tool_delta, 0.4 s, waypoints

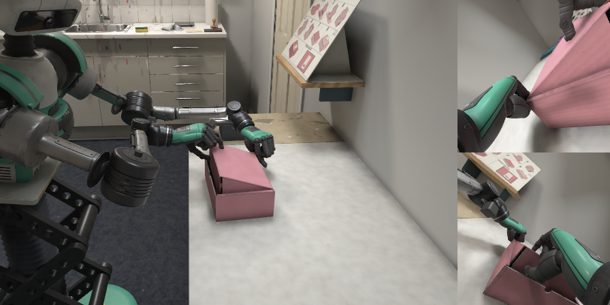R -39 501 1046, 65 76 11, 75 -65 13, 22, tips 15 20 124, 15 72 125, 6 43 71, -10 40 64, -21 39 58. L 107 571 1088, 26 86 -45, -44 52 73, 0, tips 8 -56 118, 21 -30 116, 6 -45 72, -10 -40 64, -21 -39 58. Base. Camera 1415, 0 43 90, 100 -1 0

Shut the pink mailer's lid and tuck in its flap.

R499499499507499501485t500502500i500499500m500500500r500501499l500500500 L500499500500500500500t513471481i504519484m500498496r500500495l500499496 B500500500
